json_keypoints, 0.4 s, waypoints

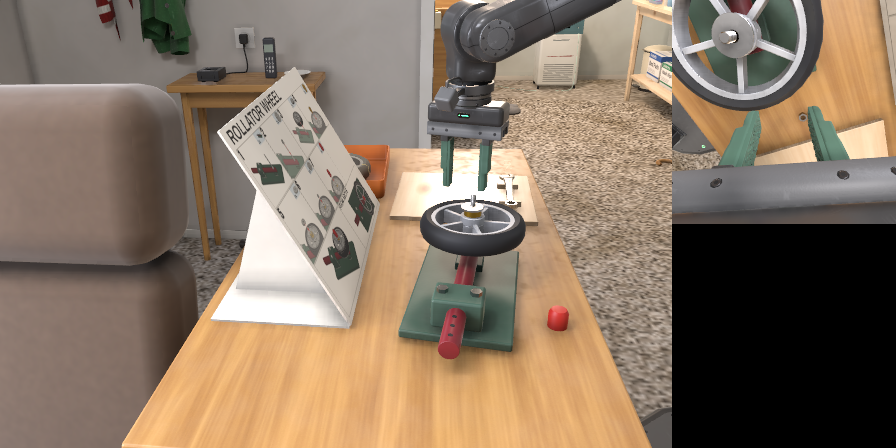R 634 -79 122, 0 0 -100, 82 -57 0, 44. Camera 952 790 457, -12 -91 -41, -99 15 -4
{"arm": {"points": [633.9, -79.2, 242.3, 607.7, -61.1, 122.3, 659.8, -97.7, 122.3]}}

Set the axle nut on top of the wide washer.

{"arm": {"points": [621.2, -138.6, 176.0, 594.8, -121.7, 55.9, 648.6, -155.7, 56.1]}}
